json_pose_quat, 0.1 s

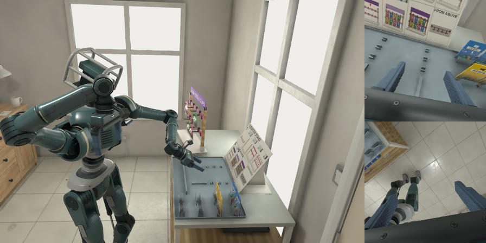R 333 -338 509, 1 0 -100, 0 -100 0, 110. L 533 236 132, 75 35 -56, 42 -91 0, 76. Base. Camera 815 -1015 933, -28 88 -38, 95 32 3
{"right": {"position": [0.333, -0.338, 0.509], "rotation": [0.002, 1.000, 0.001, 0.004], "gripper": 0.110}, "left": {"position": [0.533, 0.236, 0.132], "rotation": [0.101, -0.864, -0.189, -0.456], "gripper": 0.076}, "base": [0.000, 0.000, 0.000]}

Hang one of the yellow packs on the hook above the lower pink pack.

{"left": {"position": [0.560, 0.190, 0.129], "rotation": [0.095, -0.865, -0.181, -0.459]}}
